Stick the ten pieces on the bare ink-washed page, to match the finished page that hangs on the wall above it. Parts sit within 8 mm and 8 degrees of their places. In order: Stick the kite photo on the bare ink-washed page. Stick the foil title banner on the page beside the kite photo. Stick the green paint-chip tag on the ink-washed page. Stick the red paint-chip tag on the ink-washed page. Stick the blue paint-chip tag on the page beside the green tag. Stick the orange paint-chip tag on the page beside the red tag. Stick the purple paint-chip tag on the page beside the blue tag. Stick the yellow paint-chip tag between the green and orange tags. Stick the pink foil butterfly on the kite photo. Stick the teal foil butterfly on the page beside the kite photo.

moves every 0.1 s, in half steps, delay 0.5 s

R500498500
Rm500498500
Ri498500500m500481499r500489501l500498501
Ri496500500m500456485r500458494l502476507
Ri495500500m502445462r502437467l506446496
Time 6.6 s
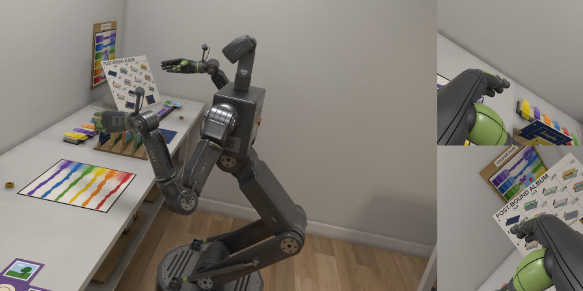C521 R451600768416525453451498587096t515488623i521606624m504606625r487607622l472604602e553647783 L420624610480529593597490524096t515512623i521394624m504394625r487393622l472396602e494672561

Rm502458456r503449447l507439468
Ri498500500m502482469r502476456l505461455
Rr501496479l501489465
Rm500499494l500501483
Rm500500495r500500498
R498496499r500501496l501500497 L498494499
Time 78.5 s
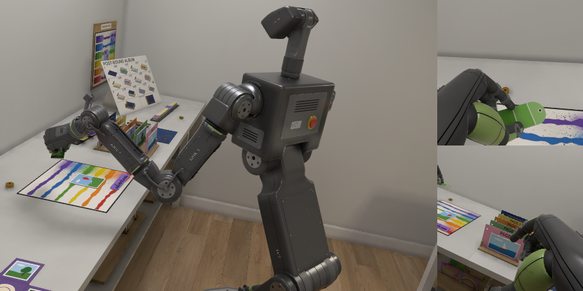C521 R517623678457581462411455506050t515502624i515591625m506544574r490540566l479539560e613639667 L390645562489584553598500519010t515470625i515435626m507455564r490458556l478459552e484643525

L503532499499510502500t501484495i502515495l500499499
Lt502482495i503517495
L503496499t501488497i502512497r500499499
Lt501491498i501508498
hold
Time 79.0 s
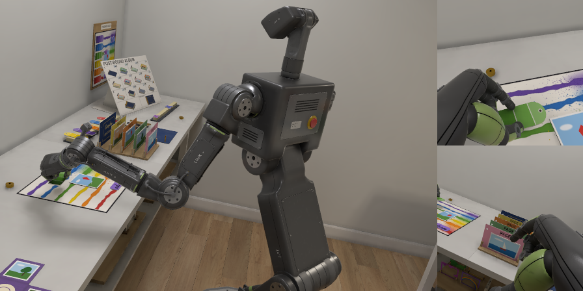C521 R517623678457581462411455506050t515502624i515591625m506544574r490540566l479539560e612639667 L393666559506583555600500490011t515471625i515435626m507455563r490458556l478459552e487643521

Ll500500501
Lr500500501
L502496501
hold
hold
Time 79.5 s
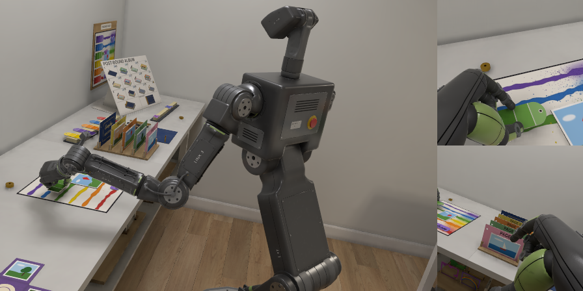C521 R517623678457581462411455506050t515502624i515591625m506544574r490540566l479539560e612639667 L393669559507584554599500487010t515471625i515435626m507455563r490457556l478458551e487643521

hold
L510518500
L517538497
L514540497
L507524497500498500500
L503516499
L503514499
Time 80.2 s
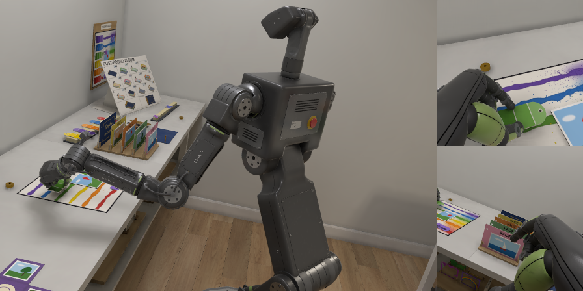C521 R517623678457581462411455506050t515502624i515591625m506544574r490540566l479539560e613639667 L393669559507584554599500488010t515471625i515435626m507455563r490457557l478458552e487643521

L503510499t500490497i501509497m499500501
Lt500489497i501511497
L502510501t500487496i501513496r499500499
Lt501485496i502515496m500500499l501500499
Li502515495
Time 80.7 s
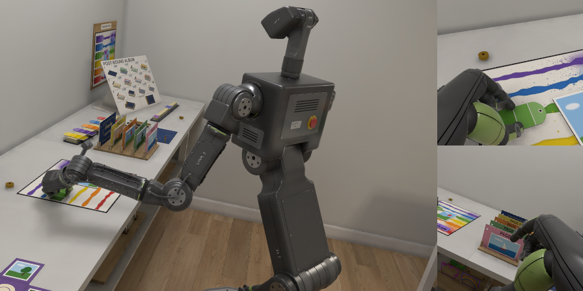C521 R517623678457581462411455506050t515502624i515591625m506544574r490540566l479539560e612639667 L395677558506584555599500488011t516471625i515435626m507455563r490457557l478458552e490645522

L502506501t500489497i501510497m500500502r500501502l501501501
L502504501t499499499i500501499m500500505r501503504l501502505
Lt499505500i499495500m500501510r500502506
L503502499t499506500i499494500
L504490501t499507500i499493500r500500503l500500502
L506480502t498507500m500500502r500500502l500500502
L513480502501500496500t499503500i500499500m500500502r500500502
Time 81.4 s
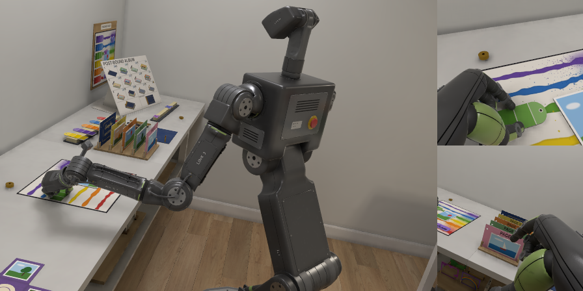C521 R517623678457581462411455506050t515502624i515591625m506544574r490540566l479539560e613639667 L395677558507584554599500488011t516471625i516436626m506456564r490458557l478459552e490645522

L520488499500500493500t500499500i500501500r500500502l500500502
L521498497499500494500r500500502
L516506498r500500502
L510512500l501501501
L504514501
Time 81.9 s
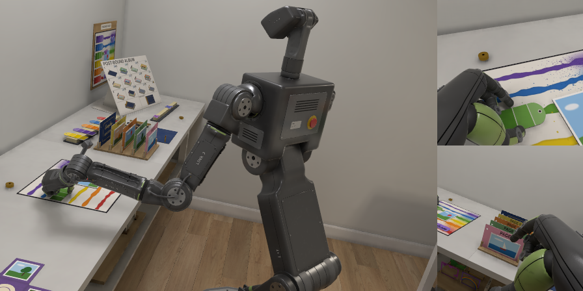C521 R517623678457581462411455506050t515502624i515591625m506544574r490540566l479539560e613639667 L395676559507584554599500488020t515478624i515429625m506457573r490459563l478460557e490645521

hold
L503508499
hold
Li499499501
L504504501
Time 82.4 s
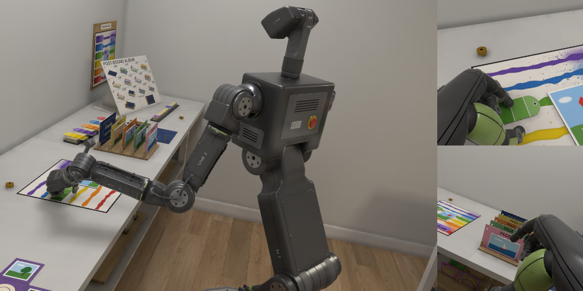C521 R517623678457581462411455506050t515502624i515591625m506544574r490540566l479539560e612639667 L399676558510583554599496489019t515477624i515430625m506457574r490459566l479461559e492645520

L504492501499502502500i499498501
L504476501501500506500
L503446502501490506500
L502422504501480503500i500500499
L502406508500470500500i500501499
L500398514500464500500
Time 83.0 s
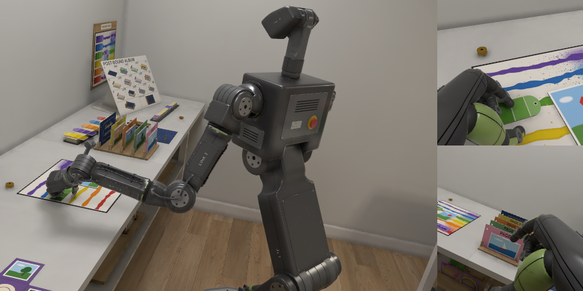C521 R517623678457581462411455506050t515502624i515591625m506544574r490540566l479539560e613639667 L399676558509584554599497488019t515477624i515430626m506457574r490460566l479461559e493646520

L497402522500462500500
L494414527501464498500
L490426532501464498500e462498552
L488436535500462500500
L486450539500462500500
